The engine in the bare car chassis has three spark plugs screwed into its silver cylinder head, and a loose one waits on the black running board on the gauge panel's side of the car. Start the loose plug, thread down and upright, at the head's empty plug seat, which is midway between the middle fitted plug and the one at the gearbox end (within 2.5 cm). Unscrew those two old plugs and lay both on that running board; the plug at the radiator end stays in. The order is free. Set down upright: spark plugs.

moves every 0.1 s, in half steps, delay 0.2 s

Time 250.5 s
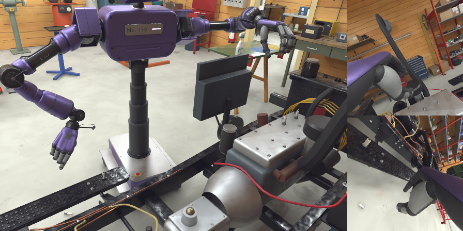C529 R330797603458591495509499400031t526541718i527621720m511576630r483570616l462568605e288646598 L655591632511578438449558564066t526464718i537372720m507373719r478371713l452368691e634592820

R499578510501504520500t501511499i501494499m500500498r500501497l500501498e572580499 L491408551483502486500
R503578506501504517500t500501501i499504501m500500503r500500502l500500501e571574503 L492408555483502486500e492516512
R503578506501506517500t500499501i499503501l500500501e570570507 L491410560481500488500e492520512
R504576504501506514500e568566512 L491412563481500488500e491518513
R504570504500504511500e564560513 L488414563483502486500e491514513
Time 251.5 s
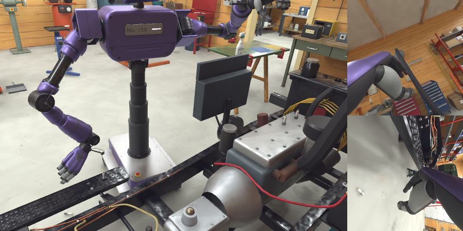C529 R327833608434575500500500400026t526545718i526619720m511576630r483570616l463569604e317679604 L651544659526550418467585541066t526464718i537372720m507373719r478371713l452368691e622608836

Ri501500500 L493454546490500493500
L494464536491500495500
Rm499500500 L494474527493500496500
L496484519
Rm499500500
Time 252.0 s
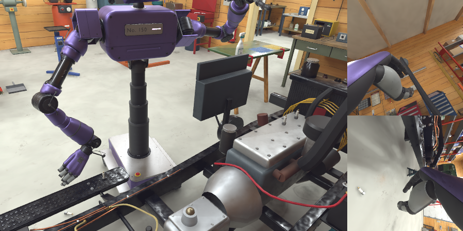C529 R327836608433574501499500400026t526545718i528618720m510576630r483570616l463569604e319681606 L649530672530539413475591532066t526464718i537372720m507373719r478371713l452368691e617614841

Rm499500500
Ri500500499
Rm498500500 L499496504
Ri501501500
R500500500m498500500
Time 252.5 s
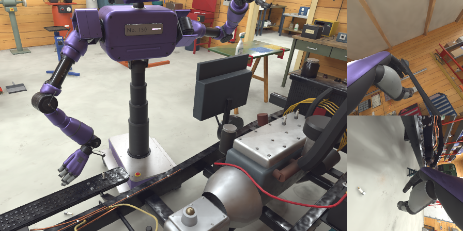C529 R327836608433575500499500400025t526545718i529617719m508576630r483570616l463569604e319681606 L649528674530537412475592531066t526464718i537372720m507373719r478371713l452368691e616614842

R501500499i501501501m498500500 L500494506
hold
R500500500m498500500
hold
Ri500500499m498500500
Ri500500499m498500500 L499498504
